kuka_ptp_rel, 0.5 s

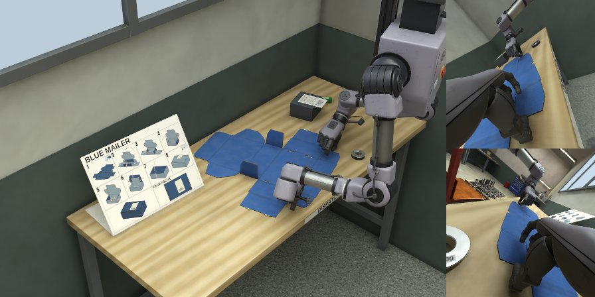R joints -17 11 103 63 -77 -85, 293 -169 6, 6 26 -97, 18 95 26, 28, tips 16 17 108, 24 76 110, 5 44 74, -11 40 66, -27 37 60. L joints -16 12 102 63 -78 -85, 295 172 6, 5 -26 -97, -16 95 -26, 29, tips 16 -16 108, 24 -76 109, 5 -44 75, -11 -40 67, -27 -37 59. Torso joints 595. Base. Camera -286 1792 1451, 39 -71 -58, -88 -48 -1

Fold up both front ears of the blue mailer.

R: PTP_REL {A1 -3.27, A2 6.07, A3 3.28, A4 18.55, A5 7.47, A6 -0.18}
R: GRIP(17.8)
R: SET_thumb({thumb_x 0.3, thumb_y 1.1, thumb_z -0.2})
L: PTP_REL {A1 -3.45, A2 6.19, A3 3.53, A4 18.52, A5 7.37, A6 -0.39}
L: GRIP(17.6)
